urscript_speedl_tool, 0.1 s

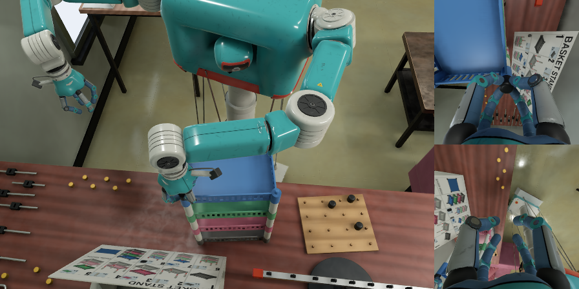R -433 754 626, 14 99 -7, 69 -5 73, 35, tips 0 -24 123, 24 0 123, 0 24 123, -24 0 123. L -126 745 333, 0 100 0, 67 0 -74, 17, tips 0 15 121, 15 0 121, 0 -15 121, -15 0 121. Base. Camera 1168, -5 85 53, 100 6 0

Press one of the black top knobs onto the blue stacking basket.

speedl(in_tool([0.000, 0.000, 0.000, 0.00, 0.00, 0.00]), a=5) # right
rq_move(185) # right
set_thumb([0.000, 0.000, 0.000]) # right
set_index([0.000, 0.000, 0.000]) # right
set_middle([0.000, 0.000, 0.000]) # right
set_ring([0.000, 0.000, 0.000]) # right
speedl(in_tool([0.000, 0.000, 0.000, 0.00, 0.00, 0.00]), a=5) # left
rq_move(252) # left
set_thumb([0.000, 0.000, 0.000]) # left
set_index([0.000, 0.000, 0.000]) # left
set_middle([0.000, 0.000, 0.000]) # left
set_ring([0.000, 0.000, 0.000]) # left
set_base([0.000, 0.000, 0.00])
